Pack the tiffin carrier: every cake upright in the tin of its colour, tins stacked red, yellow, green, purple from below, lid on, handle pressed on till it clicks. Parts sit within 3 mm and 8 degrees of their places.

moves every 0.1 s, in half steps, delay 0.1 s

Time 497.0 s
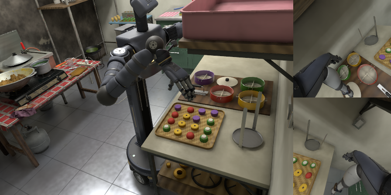C533 R522626439500600500572500431096t515488623i521606624m504606625r487607622l472604602e441627451 L597623548500600500427500569096t515512623i521394624m504394625r487393622l472396602e606607634

hold
Lm500502500
Li498500500m500519499r500511501l500502501
Li496500500m500544485r500542494l502524507
Li495500500m502555462r502563467l506554496
Lm502541456r503551448l507561468
Li498500500m502518469l504538454
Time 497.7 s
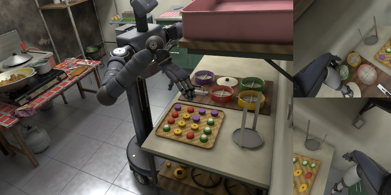C533 R522626439500600500572500431096t515488623i521606624m504606625r487607622l472604602e441627451 L597623548500600500427500569073t515512623i516395624m505452591r489457591l477450598e606607634

Ll502511463
Lm500501494l500500484
Lm500500495r500500495l501500494
hold
R500502500e496496500 L500502500r500499497e500494504
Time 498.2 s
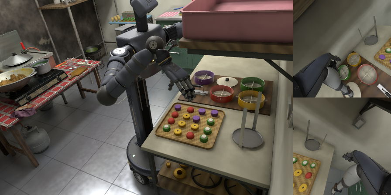C533 R522626439500600500572500431096t515488623i521606624m504606625r487607622l472604602e441627451 L597623548500600500427500569072t515512623i515395624m506456575r490460567l479461560e606607634

Re492492502 Le500490504
Re488486504 Le499486507
Re484484503 Le500484509
Re484480503 Le500478509
Re482478504 Le498478510
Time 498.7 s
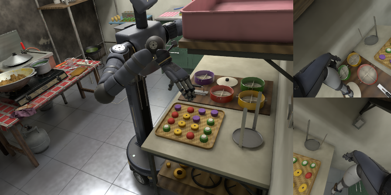C533 R522626439500600500572500431096t515488623i521606624m504606625r487607622l472604602e438623451 L597624548500600500427500569072t515512623i515395624m506456574r490460567l479461559e606603636

Re485480505 Le498480510
Re485478505 Le498478510
Re485476505 Le498476510
Re487480504 Le499480507
R498500501e491484504 L498498501e498484505
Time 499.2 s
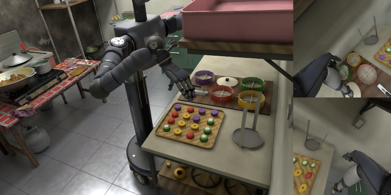C533 R522626439500600500572500431096t515488623i521606624m504606625r487607622l472604602e434617453 L597624548500600500427500569072t515512623i515395624m506456574r490460567l479461559e605597639

R500498500e495488503 Le499488503
hold
hold
hold
hold
R500522500t500501501i500499501m500498500r500498500l500499501 L508520507500492500500t500498500i500501500
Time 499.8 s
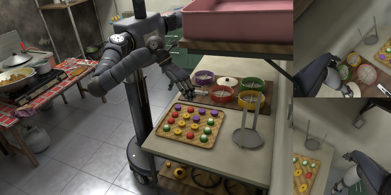C533 R522626439500600500572500431096t515488623i521606624m504606625r487607622l472604602e433616453 L597624548500600500427500569072t515512623i515395624m506456574r490460567l479461559e605596639

R500550500t500510501i500490501m500490500r500490500l500493504 L516544514500482500500t500490501i500509501
R498578501t500512501i500487501m500488500r500488500l500492504 L522570522500474500500t500487501i500512501
R500590500t500515501i500487500m500488500r500488500l501492504 L527586527500468500500t500485501i500516501
R500578500t500513500i500488500m500488500r500488500l501491504 L530594530500464500500t500487500i500514500
R501554502t500512500i500488500m500488500r500488500l500492503 L533596531500462500500t500487500i500513500
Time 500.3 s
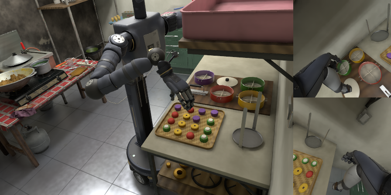C533 R522644439500600500572500431074t515502624i521591625m504593625r488593622l472596607e427621456 L602640553500600500415500552049t515497624i516410625m506456574r490460567l479461559e604602644

R501528502t500511500i500494500m500488500r500488500l500490502 L533598531500462500500t500486500i500513500
Rt500505500i500495500m500495500r500495500l500494500 L530598530500464500500t500487500i500513500e496526504
Rt500503500i500496500m500495500r500496500l500496500 L530594530500464500500t500490500i500512500e497522504
Rt500503500i500497500m500499500l500496500 L528588529500466500500t500491500i500504500
Rt501518497i500490499m500494499 L521568521502474499500t500493500i500504500
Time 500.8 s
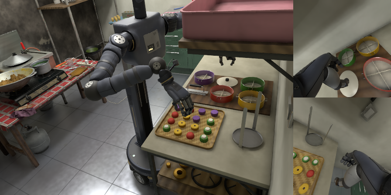C533 R522649439500600500572500431050t515514624i521579625m504580625r488580622l472584609e426622456 L611666561499600500402499520020t515479624i516430625m506456574r490460567l479461559e602610646

Rt500504500i500497500m500498500 L513546513501482497500t500497500i499503500
Rt500497500i500501500m500499500 L508522507t500497499i500505499r500500499
Rm500502500 L502508504500498500500t501482495i502519495m500500498r500500497l500499498
Lt500494499i500505499m500500499r500500499l500499500
Rm500501500 Lt501486496i502512496m500500498r500500498l500499499
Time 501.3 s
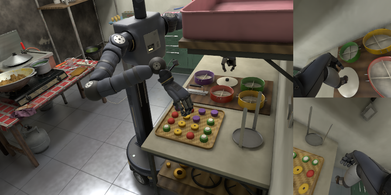C533 R522649439500600500572500431046t515517624i521578625m504578625r488579622l472581609e426622456 L614675564500600500400500509001t516465622i516442623m506456573r490460565l479461558e602612645

Lt499510503i498490503m500500501r500500501l500500502
hold
Lm500500502 B500500498
B500500492
B500500484
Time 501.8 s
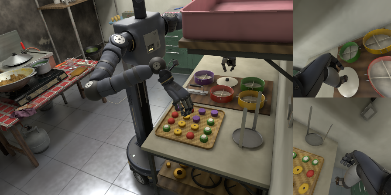C533 R522649439500600500572500431047t515516624i521578625m504579625r488579622l472581609e425622457 L614675563500600500400500509012t515472625i515434625m506456574r490460566l479461560e603612644

R497500499 Li500499500 B500500475
R496500497 L498498496 B500500466
B500500458
R497500499 B500500451
B500500445
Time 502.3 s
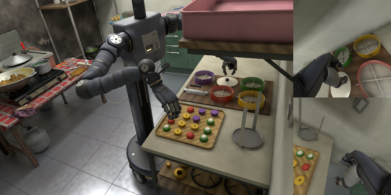C533 R504649434500600500563500423047t515516624i521578625m504579625r488579622l472581609e408622464 L610675547500600500402500521013t515473625i515434626m506456574r490460566l479461560e610612626

R498500501 B500500439
L499500498 B500500433
R497500499 B500500428
B500500424
B500500421
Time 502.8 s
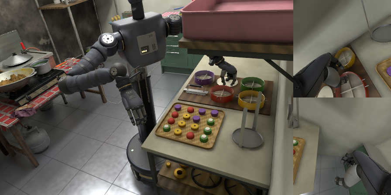C533 R461649432500600500540500408047t515516624i521578625m504579625r488579622l472581609e380622486 L594675511500600500412500547013t515473625i515434626m506456574r490460566l479461560e616612590

B500500419
R499498503 B500500417
B500500417
B500500417
B500500418
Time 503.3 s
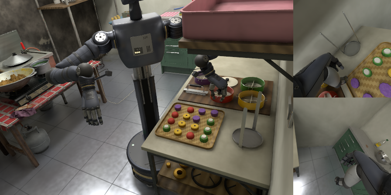C533 R420649442500600500513500401047t515516624i521578625m504579625r488579622l472581609e354622520 L569675481500600500428500569013t515473625i515434626m506456574r490460566l479461560e610612547

R500500500 B500500420
B500500423
B500500427
B500500432
B500500438
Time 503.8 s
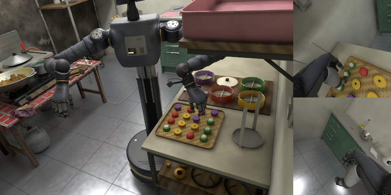C533 R381649464500600500484500401047t515516624i521578625m504579625r488579622l472581609e340622556 L535675459500600500451500587013t515473625i515434626m506456574r490460566l479461560e594612511

B500500444
B500500450
R502500499 L503500501 B500500457
B500500465
B500500474
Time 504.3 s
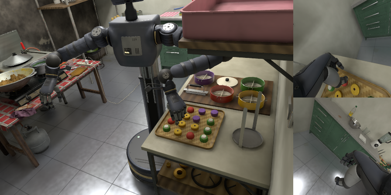C533 R359649484500600500466500406047t515516624i521578625m504579625r488579622l472581609e337622581 L510675450500600500468500595013t515473625i515434626m506456574r490460566l479461560e579612491

R504498498 B500500482
L503500501 B500500491
B503500497
R502500499 B513500500
B527500500
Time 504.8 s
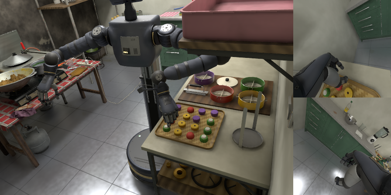C533 R355648489500600500461500408047t515516624i521578625m504579625r488579622l472581609e336622583 L504674447500600500473500596013t515473625i515434626m506456574r490460566l479461560e575612486

B540500500
B551500500
B558500500
B561500500
B560500500
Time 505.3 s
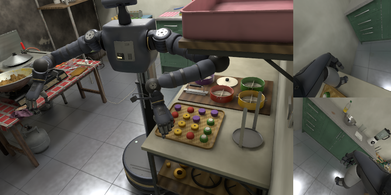C533 R345649465500600500461500408047t515516624i521578625m504579625r488579622l472581609e326622558 L494675424500600500473500596013t515473625i515434626m506456574r490460566l479461560e565612460

B556500500
B549500500
B539500500
B525500500
B511500500
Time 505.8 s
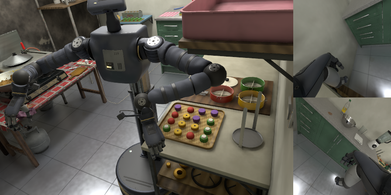C533 R335649440500600501461501408047t515516624i521578625m504579625r488579622l472581609e317622536 L484675399500600500473500596013t515473625i515434626m506456574r490460566l479461560e556612439

hold
B500500500
B501500500
B503500500
B505500500
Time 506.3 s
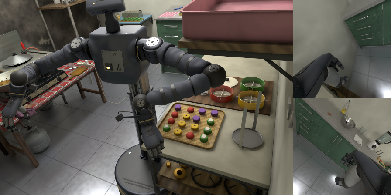C533 R335648440500600500461500408047t515516624i521578625m504579625r488579622l472581609e316622535 L484674399500600500473500596013t515473625i515434626m506456574r490460566l479461560e555612438

B506500500
B506500500
B506500500
B507500500
B508500500
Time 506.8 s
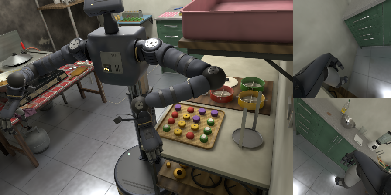C533 R333649437500600500461500408047t515516624i521578625m504579625r488579622l472581609e315622532 L482674396500600500473500596013t515473625i515434626m506456574r490460566l479461560e554612434

B509500500
B509500500
B509500500
B510500500
B511500500
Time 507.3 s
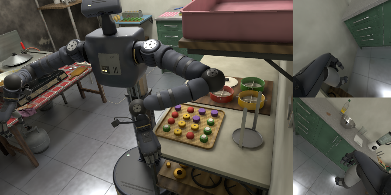C533 R331649432500600500461500408047t515516624i521578625m504579625r488579622l472581609e313622528 L480675391500600500473500596013t515473625i515434626m506456574r490460566l479461560e552612430

B511500500
B511500500
B511500500
B510500500
B510500500
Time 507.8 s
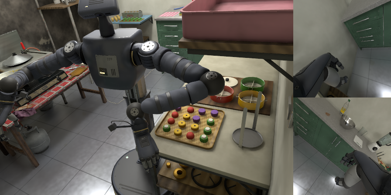C533 R329649427500600500461500408047t515516624i521578625m504579625r488579622l472581609e311622522 L478675386500600500473500596013t515473625i515434626m506456574r490460566l479461560e550612424

B511500500
B511500500
B510500500
B509500500
B509500500
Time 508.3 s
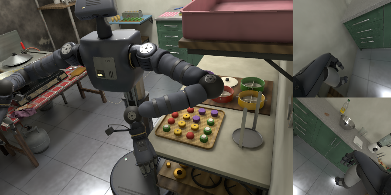C533 R327649421500600500461500408047t515516624i521578625m504579625r488579622l472581609e309622517 L476675380500600500473500596013t515473625i515434626m506456574r490460566l479461560e548612419

B509500500
B508500500
B507500500
B506500500
B506500500
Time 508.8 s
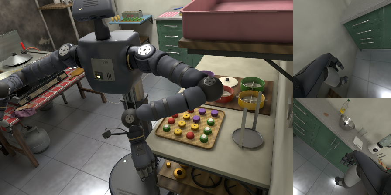C533 R325649418500600500461500408047t515516624i521578625m504579625r488579622l472581609e307622513 L474675377500600500473500596013t515473625i515434626m506456574r490460566l479461560e546612416

B505500500
B504500500
B503500500
B502500500
hold
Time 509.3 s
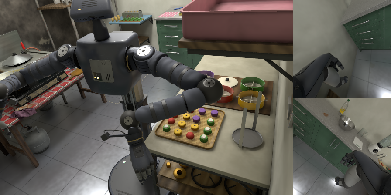C533 R324649416500600500461500408047t515516624i521578625m504579625r488579622l472581609e306622511 L473675375500600500473500596013t515473625i515434626m506456574r490460566l479461560e545612414

hold
hold
hold
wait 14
B500500501
B500500506
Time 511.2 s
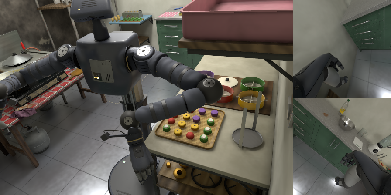C533 R324649416500600500461500408047t515516624i521578625m504579625r488579622l472581609e306622511 L473675375500600500473500596013t515473625i515434626m506456574r490460566l479461560e545612414

B499500513
B499500522
L503500501 B498500530
R504500498 B498500538
L503500501 B497500544
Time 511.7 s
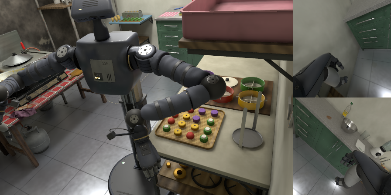C533 R332649408500600500468500405047t515516624i521578625m504579625r488579622l472581609e307622500 L483675378500600500466500594013t515473625i515434626m506456574r490460566l479461560e554612424

B497500551
B497500557
R502498499 L503500501 B497500562
B496500567
B496500572
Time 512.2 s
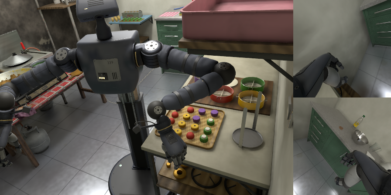C533 R356649388500600500488500401047t515516624i521578625m504579625r488579622l472581609e314622471 L511675390500600500447500585013t515473625i515434626m506456574r490460566l479461560e571612452

B496500576
B495500579
B495500582
B495500584
B495500584
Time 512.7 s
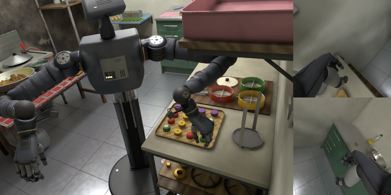C533 R401649369500600500521500402047t515516624i521578625m504579625r488579622l472581609e332622437 L547675421500600500423500564013t515473625i515434626m506456574r490460566l479461560e583612494

B495500584
R501500502 B495500584
B495500583
B496500580
B496500577
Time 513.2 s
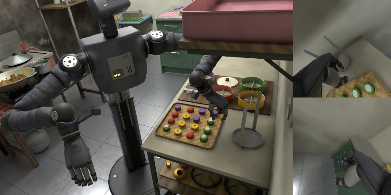C533 R443649365500600500547500412047t515516624i521578625m504579625r488579622l472581609e361622409 L569675455500600500408500540013t515473625i515434626m506456574r490460566l479461560e583612540

B496500573
B496500569
B496500564
R497498499 B496500558
B497500552
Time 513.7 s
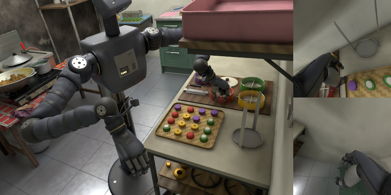C533 R485649373500600500570500428047t515516624i521578625m504579625r488579622l472581609e390622393 L580675494500600500401500513013t515473625i515434626m506456574r490460566l479461560e572612576

R497500499 B497500545
L499500498 B497500538
B498500531
R497500499 L499498498 B499500523
B499500515
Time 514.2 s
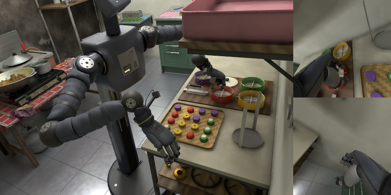C533 R503649380500600500579500439047t515516624i521578625m504579625r488579622l472581609e406622388 L581675514500600500400500499013t515473625i515434626m506456574r490460566l479461560e562612593

R496500497 L500500496 B499500507
hold
hold
R500500500
hold
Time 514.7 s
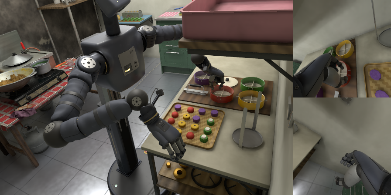C533 R504649381500600500580500440047t515516624i521578625m504579625r488579622l472581609e407622387 L581675515500600500400500498013t515473625i515434626m506456574r490460566l479461560e561612595

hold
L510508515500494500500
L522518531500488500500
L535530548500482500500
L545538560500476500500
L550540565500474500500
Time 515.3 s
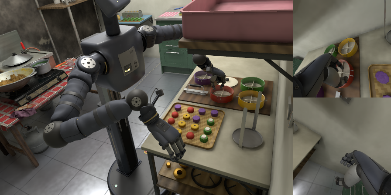C533 R504649381500600500580500440047t515516624i521578625m504579625r488579622l472581609e407622387 L588681524500600500401500485013t515473625i515434626m506456574r490460566l479461560e558612599

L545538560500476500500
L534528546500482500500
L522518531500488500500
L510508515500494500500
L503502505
